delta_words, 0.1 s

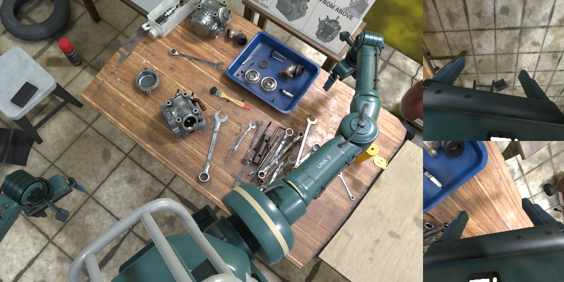R 457 993 556, 1 100 1, 84 -1 55, 110. L -407 933 131, 0 100 0, -80 0 -60, 110. Base. Camera 1098, 1 95 31, 100 -2 0

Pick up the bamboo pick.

R right 1 down 7 near 2 tipaway 0 close 40 B500500500
